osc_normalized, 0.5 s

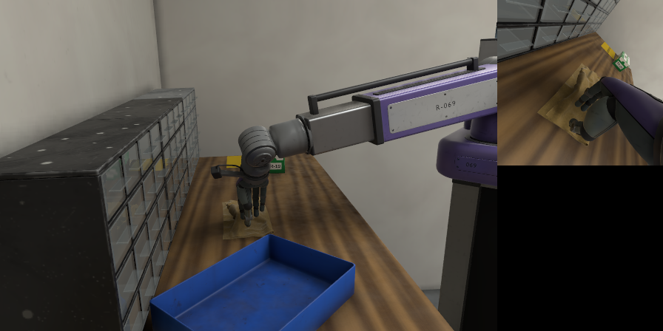R 466 -440 41, 1 1 -100, -64 -77 -1, 25, tips 15 27 122, 21 68 123, 4 68 123, -12 69 119, -27 70 108. Camera 1093 163 423, -70 -66 -28, -68 73 -3

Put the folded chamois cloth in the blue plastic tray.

[0.002, -0.002, -0.038, -0.004, -0.004, -0.081, 0.45, 0.000, 0.000, 0.000, 0.000, 0.000, 0.000, 0.000, 0.000, 0.000, 0.000, 0.000, 0.000, 0.000, 0.000, 0.000]
